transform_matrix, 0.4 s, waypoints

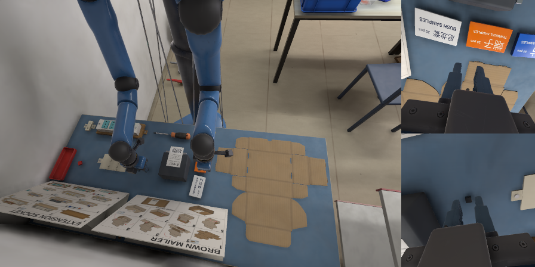R 459 55 57, 0 0 -100, 35 -94 0, 24. L 315 325 112, 0 0 -100, -94 -35 0, 24. Base. Camera 504 496 921, -34 -30 -89, -50 86 -10
right matrix: 0.935 0.354 0.003 0.459 0.354 -0.935 -0.001 0.055 0.002 0.002 -1.000 0.057; gripper: 0.024
left matrix: 0.348 -0.938 0.000 0.315 -0.938 -0.348 -0.001 0.325 0.001 0.001 -1.000 0.112; gripper: 0.024
base: 0.000 0.000 0.000

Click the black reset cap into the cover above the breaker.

right matrix: 0.943 0.333 -0.004 0.460 0.333 -0.943 -0.003 0.056 -0.005 0.001 -1.000 0.018
left matrix: 0.348 -0.938 0.000 0.316 -0.938 -0.348 -0.001 0.325 0.001 0.000 -1.000 0.112
